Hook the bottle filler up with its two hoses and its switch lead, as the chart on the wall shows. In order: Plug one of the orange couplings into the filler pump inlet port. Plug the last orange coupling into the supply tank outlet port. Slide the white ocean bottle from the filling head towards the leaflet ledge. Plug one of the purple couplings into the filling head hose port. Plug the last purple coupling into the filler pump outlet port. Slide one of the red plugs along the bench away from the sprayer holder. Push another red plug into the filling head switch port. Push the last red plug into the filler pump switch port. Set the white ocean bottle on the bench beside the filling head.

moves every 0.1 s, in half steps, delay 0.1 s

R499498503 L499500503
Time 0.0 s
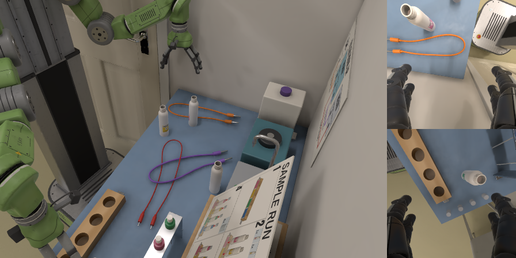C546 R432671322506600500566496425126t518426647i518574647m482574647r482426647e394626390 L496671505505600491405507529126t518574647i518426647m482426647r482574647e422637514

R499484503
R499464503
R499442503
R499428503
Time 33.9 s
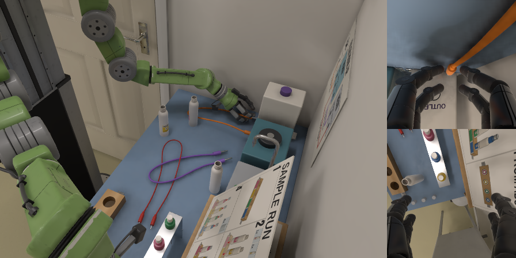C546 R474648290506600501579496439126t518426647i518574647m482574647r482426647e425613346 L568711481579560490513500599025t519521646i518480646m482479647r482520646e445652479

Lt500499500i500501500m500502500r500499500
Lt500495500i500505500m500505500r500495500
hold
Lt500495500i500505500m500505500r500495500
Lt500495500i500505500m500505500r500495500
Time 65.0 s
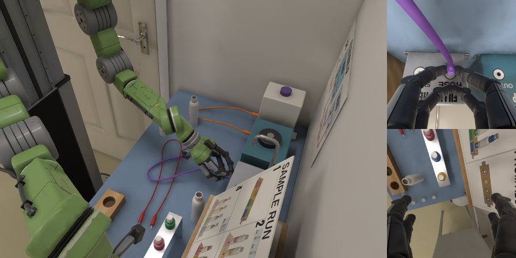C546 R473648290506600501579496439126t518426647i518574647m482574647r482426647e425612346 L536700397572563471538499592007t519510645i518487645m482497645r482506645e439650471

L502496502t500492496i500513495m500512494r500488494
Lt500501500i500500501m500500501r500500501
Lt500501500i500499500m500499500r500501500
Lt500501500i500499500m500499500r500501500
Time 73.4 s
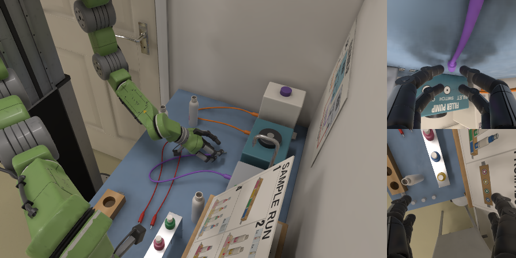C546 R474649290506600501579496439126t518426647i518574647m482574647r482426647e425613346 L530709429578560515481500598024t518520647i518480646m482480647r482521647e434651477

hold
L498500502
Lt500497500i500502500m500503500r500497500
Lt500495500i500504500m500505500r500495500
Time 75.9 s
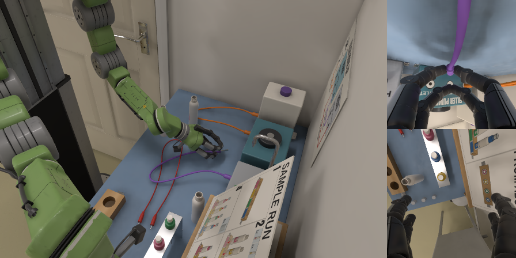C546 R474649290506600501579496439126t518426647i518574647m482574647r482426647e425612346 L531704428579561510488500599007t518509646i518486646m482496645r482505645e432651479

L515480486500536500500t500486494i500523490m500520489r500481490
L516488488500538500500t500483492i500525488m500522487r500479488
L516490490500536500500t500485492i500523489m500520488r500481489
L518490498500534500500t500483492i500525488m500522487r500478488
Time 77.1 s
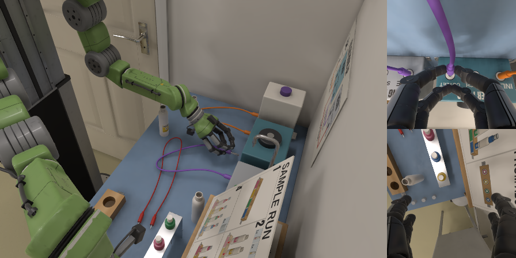C546 R474649290506600501579496439126t518426647i518574647m482574647r482426647e425613346 L540700424572562468541500591008t518510646i518486646m482496646r482506645e428650480

hold
hold
hold
hold
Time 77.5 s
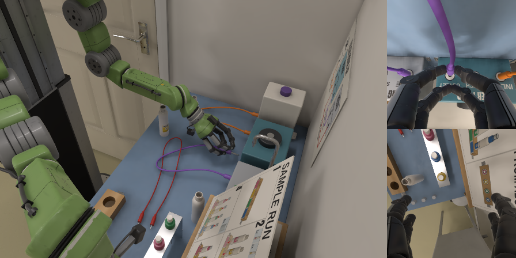C546 R474649290506600501579496439126t518426647i518574647m482574647r482426647e425612346 L540700424572562468541500591008t518510646i518486646m482496646r482506645e428650480

hold
hold
L502500500
L505500497
L507498496
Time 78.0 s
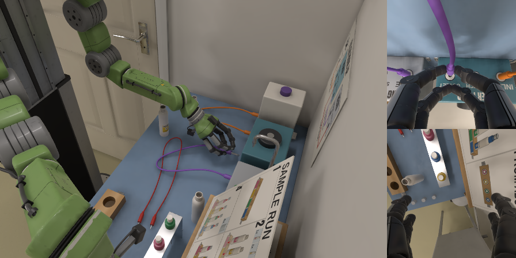C546 R474649290506600501579496439126t518426647i518574647m482574647r482426647e425612346 L541700424572562468541500591008t518510646i518486646m482496646r482506645e428650480

L508498498
L508498498
L508500498500498500500
L508498498
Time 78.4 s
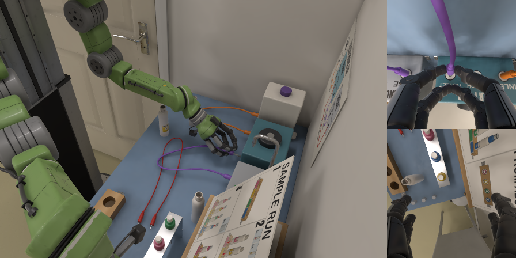C546 R474649290506600501579496439126t518426647i518574647m482574647r482426647e425613346 L542700423572562468540500591008t518510646i518486646m482496646r482506645e430650479

L508498498
L508498498
L508498498
L508498498
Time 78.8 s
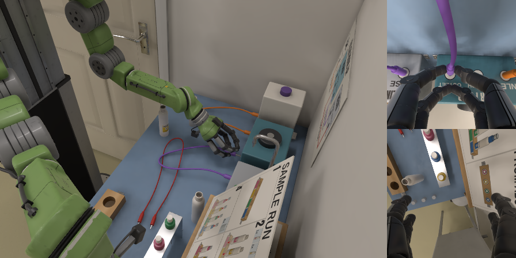C546 R474649290506600501579496439126t518426647i518574647m482574647r482426647e425612346 L544700422572562469540500592008t518510646i518486646m482496646r482506645e431650478

L508498498
L508498498t500483492i500526488m500522487r500478488
L510496498500500498500t500480489i500530484m500527483r500474484
L513496495t500477487i500534480m500531479r500470480
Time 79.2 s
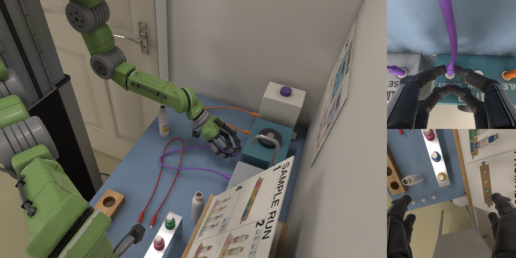C546 R473648290506600501579496439126t518426647i518574647m482574647r482426647e425613346 L545700422572562469540500592008t518510646i518486646m482496646r482506645e433650478

L515496495t500474485i500538477m500534475r500466476
Lt500472482i500541473m500537471r500463472
Lt500469480i500544469m500540467r500460468
hold
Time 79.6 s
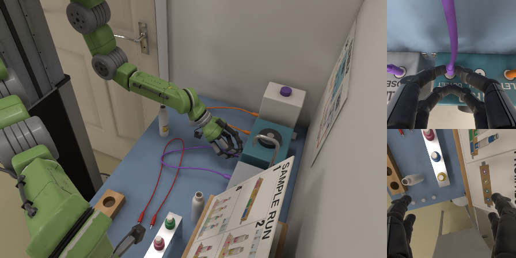C546 R474649290506600501579496439126t518426647i518574647m482574647r482426647e425612346 L547700421572562469540500592007t519509646i518486646m482496645r482505645e434650477

Li500545468
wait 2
L502498500t500476486i500536478m500532477r500468478
Lt500492496i500514495m500512494r500488494
Lt500501500i500500501m500499500r500500501
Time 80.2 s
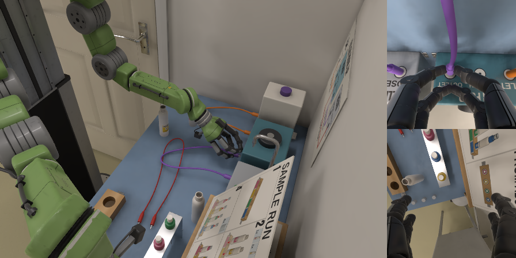C546 R474649290506600501579496439126t518426647i518574647m482574647r482426647e425612346 L547700421572562469540500592007t519509646i518486646m482496645r482505645e434650477

Lt500501500i500499500r500501500
Lt500501500i500498500m500499500r500501500
Lt500501499i500498499m500499499r500502499
Lt500504500i500496500m500495500r500506500
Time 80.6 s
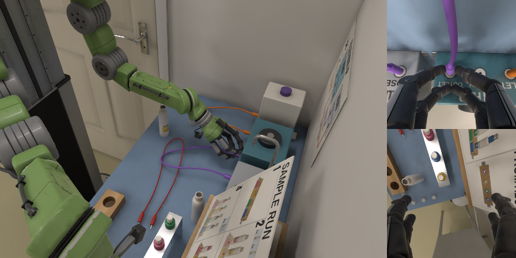C546 R474649290506600501579496439126t518426647i518574647m482574647r482426647e425612346 L547700421572562469540500592013t519512646i518483647m482493646r482508646e434650477

L498498502t500506500i500496500m500490500r500507500
Lt500504501i500498500m500488501r500507501
Li500501500m500490501r500505501
Li500503500m500495501
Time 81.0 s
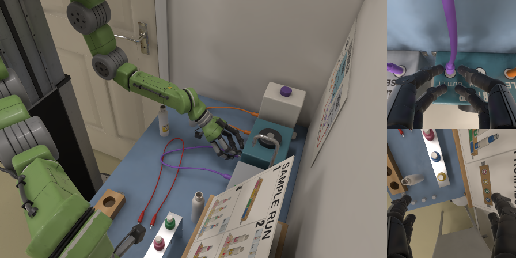C546 R474649290506600501579496439126t518426647i518574647m482574647r482426647e425612346 L547700421572562469540500592021t519517646i518480646m482484646r482514646e434650477

L495500503i500503500
L491500504
L487502505m500501500
L487500505m500502500
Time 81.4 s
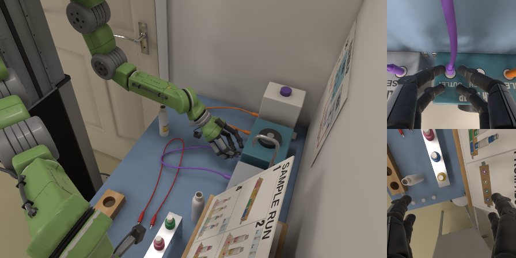C546 R474649290506600501579496439126t518426647i518574647m482574647r482426647e425613346 L546700421572562469540500592018t519517647i518483646m482481646r482516646e434650477

L487500505
L489500505
hold
hold
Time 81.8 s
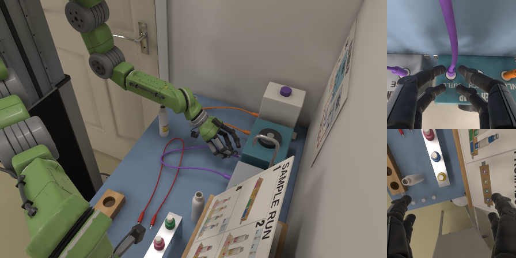C546 R474649290506600501579496439126t518426647i518574647m482574647r482426647e425612346 L544700422572562469540500592018t519517647i518483646m482483646r482516646e431650478

Lt500499500r500499500
Lt500495500i500504500m500505500r500496500
hold
Lt500495500i500504500r500495500
Lt500495500i500505500m500505500r500495500
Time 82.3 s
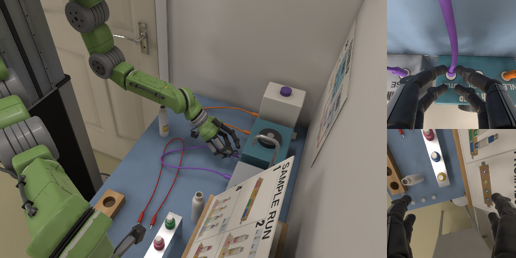C546 R474649290506600501579496439126t518426647i518574647m482574647r482426647e425612346 L544700422572562469540500592011t519513647i518486646m482487646r482513646e431650478

Lt500495500m500505500r500495500
Lt500495500i500505500m500505500r500495500
Lt499500500i500500499m500505500r500495500
Li500500499m500505500r500495500
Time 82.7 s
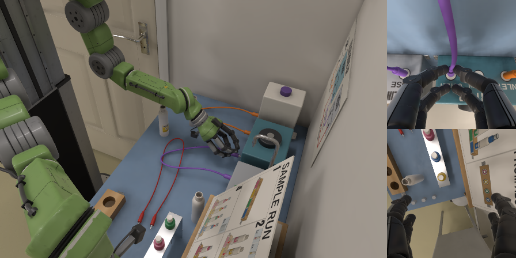C546 R474649290506600501579496439126t518426647i518574647m482574647r482426647e425612346 L544700422572562469540500592005t519509647i518488647m482492647r482508647e431650478

Lm500505500r500495500
Lm500506499r500494499
Lt500497499i500503499m500505498r500495498
Lt500483492i500521490m500524486r500476486
Lt500473484i500535478m500537473r500463473
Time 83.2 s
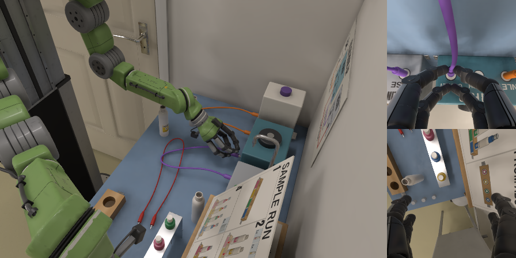C546 R474649290506600501579496439126t518426647i518574647m482574647r482426647e425612346 L544700422572562469540500592005t518509647i518488646m482494648r482506648e431650478

Lt500471481i500539473m500541468r500459468
L500498500
L504498499t500471481i500540473m500541468r500459468
L508498498i500540472m500541467r500459467
L512496497t500469478i500543468m500544463r500456463
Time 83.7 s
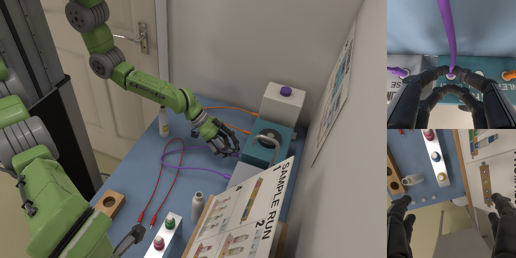C546 R474648290506600501579496439126t518426647i518574647m482574647r482426647e425612346 L544700422572562469540500592002t518507646i518489646m482495646r482504647e432650478

L515496495
L519496494t500469479
L521496493i500543469
L525494490
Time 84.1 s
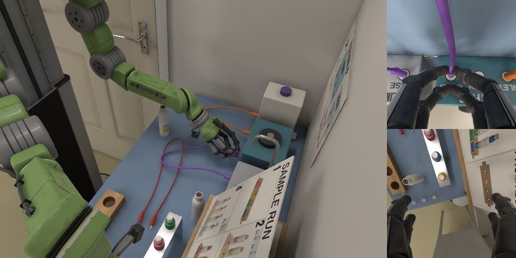C546 R473648290506600501579496439126t518426647i518574647m482574647r482426647e425612346 L544701422571563469540500592002t518507646i518489645m482495646r482504646e433650478

L526494490
L530494487
L534494486
L536494486
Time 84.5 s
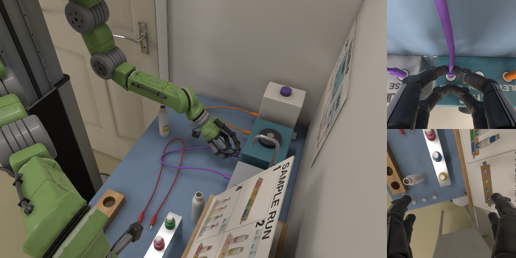C546 R473648290506600501579495439126t518426647i518574647m482574647r482426647e425612346 L545701421571564469540499592002t518507646i518489645m482495646r482504646e434650477

L536494486
L536494486
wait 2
L536492486
L536488486
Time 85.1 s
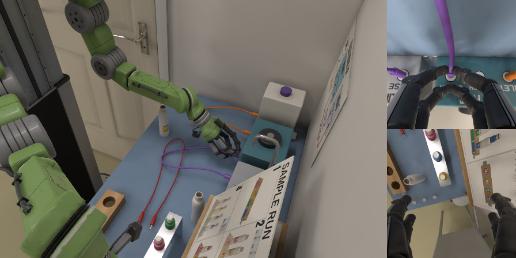C546 R472648290506600501579495439126t518426647i518574647m482574647r482426647e425612346 L545701421570564469541499591002t518507645i518489645m482495646r482504646e435650476

L535484484
L537486484
L498504502500500502500
hold
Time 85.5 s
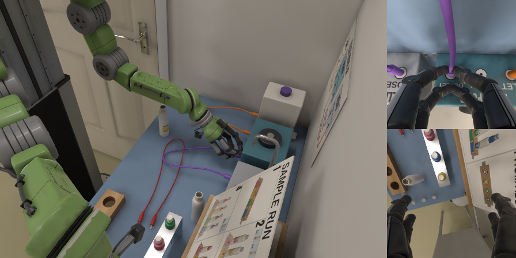C546 R473648290506600501579496439126t518426647i518574647m482574647r482426647e425613346 L547700420571564469540500591002t518507646i518489645m482495646r482504646e436650476

Lm500543464r500457464
hold
hold
hold
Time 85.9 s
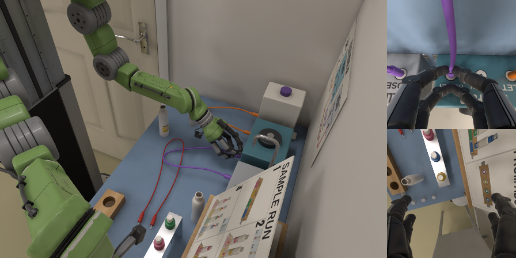C546 R474649290506600501579496439126t518426647i518574647m482574647r482426647e425612346 L547701420570565469541500591002t518507646i518489645m482495646r482504646e435650476

L495500503
L491502504
L491502506
L491502506500500500500
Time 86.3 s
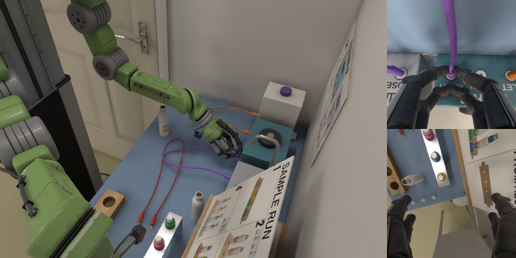C546 R474649290506600501579496439126t518426647i518574647m482574647r482426647e425613346 L547701421570564469541500591002t518507646i518489645m482495646r482504646e435650476

hold
hold
L498498502500500500500
hold
hold
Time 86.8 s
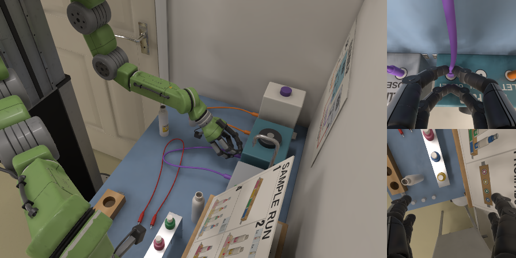C546 R474649290506600501579496439126t518426647i518574647m482574647r482426647e425612346 L547701421570564469541500591002t518507646i518489645m482495646r482504646e435650477

hold
hold
L498498502
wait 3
Lt500473482i500539474m500539470r500462470
Lt500488492i500521489m500519487r500481487
Lt500505499i500500499m500495498r500506498
Lt500510501i500493501m500487500r500513500
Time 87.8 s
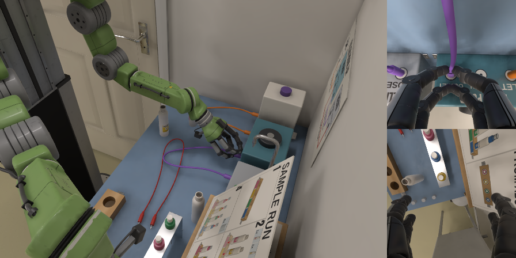C546 R474649290506600501579496439126t518426647i518574647m482574647r482426647e425612346 L547700421570564469541500591002t518508646i518489645m482495646r482505646e435650476

L498500502t500511501i500491502
Li500491502
Lt500502500i500497501m500496501r500504501
Lt500500501i500499500m500497500r500503500
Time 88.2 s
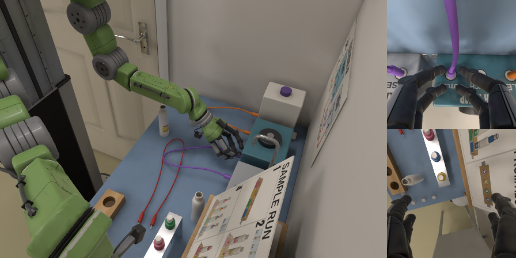C546 R474649290506600501579496439126t518426647i518574647m482574647r482426647e425612346 L547700421570564469541500591021t518519646i518482646m482484646r482516646e435650476

L488488501500504502500t500499500m500498500r500502500
L469470501503508505500
L456466495504514509500
L452470486507520513500
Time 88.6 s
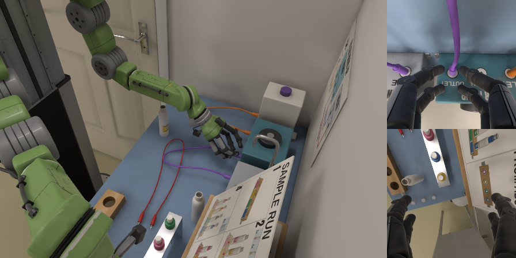C546 R474649290506600501579496439126t518426647i518574647m482574647r482426647e425612346 L544698421568565468543499590021t518519647i518481647m482481646r482519646e433649477

L450482476507526515500
L448490468510530516500
L443498463512534518500
L442500460514534517500
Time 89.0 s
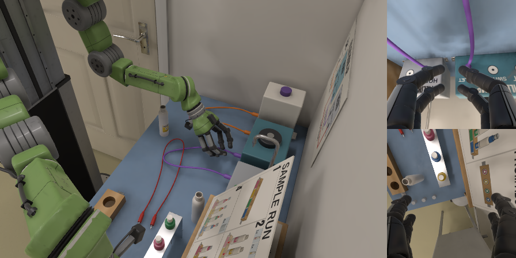C546 R473648290506600501579496439126t518426647i518574647m482574647r482426647e425612346 L533694416556573461557499582021t518518646i518481647m482481646r482519646e431648479

L438506458514534517500
L435506455516534517500
L430506450518534515500
L426506443517534513500
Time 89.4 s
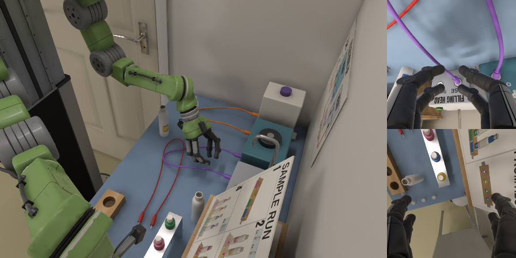C546 R474649290506600501579496439126t518426647i518574647m482574647r482426647e425612346 L520695407537583459575499566021t518519646i518481647m482481646r482519646e433647477

L420508436517534513500
L417506430519534512500
L417506430521534512500
L421504429519534510500
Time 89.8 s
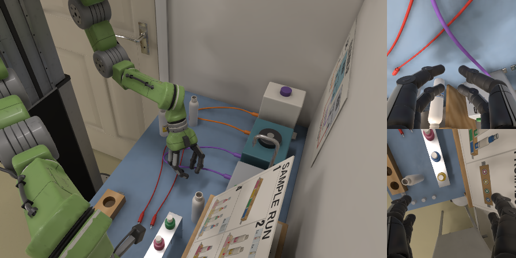C546 R474649290506600501579496439126t518426647i518574647m482574647r482426647e425613346 L503697394521591464589498546021t518519646i518481647m482481646r482519646e437646473

L427504430519534510500
L432502433520534508500
L439500438520534506500
L442502443520534506500
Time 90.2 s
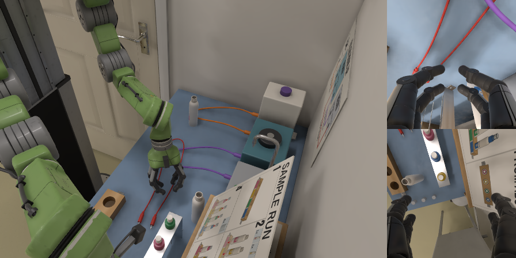C546 R474649290506600501579496439126t518426647i518574647m482574647r482426647e425613346 L488699380509596474597498524021t518519646i518481647m482481646r482519646e442644463

L445504445520534506500
L450506448519534504500
L452510451517532502500
L456514457516528500500
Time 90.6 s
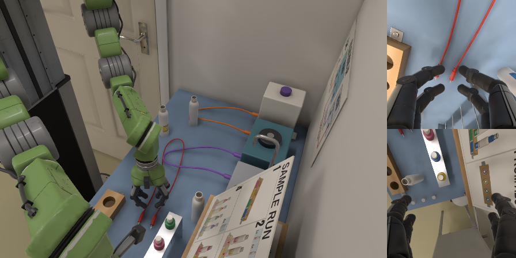C546 R474649290506600501579496439126t518426647i518574647m482574647r482426647e425613346 L476700369501599487600499499021t518519646i518481647m482481646r482519646e446640448

L463518463514524499500
L469522472512522499500
L477526480508516498500
L485528489504510499500
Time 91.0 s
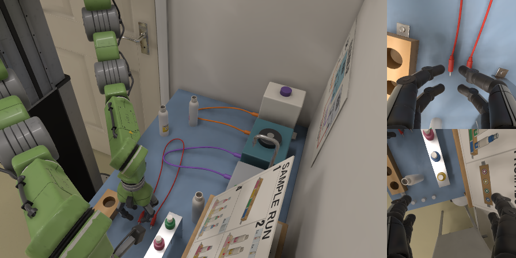C546 R474649290506600501579496439126t518426647i518574647m482574647r482426647e425613346 L468704361500600499598500481021t518519646i518481647m482481646r482519646e446635436

L493522497
hold
L498500502
hold
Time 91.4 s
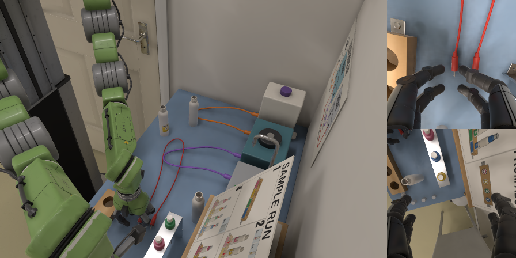C546 R474649290506600501579496439126t518426647i518574647m482574647r482426647e425613346 L466709359500600501597500476021t518519646i518481647m482481646r482519646e446634432

hold
L502500500
L507504496
L509514496498500500500
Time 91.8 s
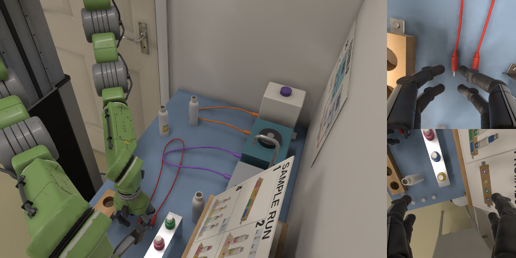C546 R474649290506600501579496439126t518426647i518574647m482574647r482426647e425612346 L467709358500600501597500476021t518519646i518481647m482481646r482519646e446634432

L505522497
L500524502
L498514502
hold
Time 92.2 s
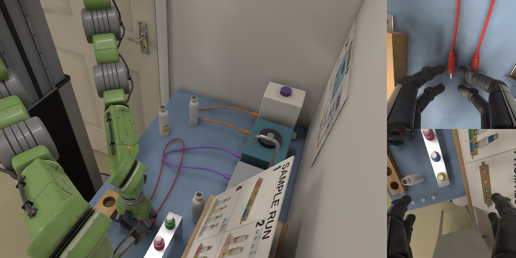C546 R474649290506600501579496439126t518426647i518574647m482574647r482426647e425612346 L468713357500600500597500476021t518519646i518481647m482481646r482519646e447634430

hold
Lt500497500i500503500m500502500r500498500
Lt500495500i500505500m500504500r500496500
hold
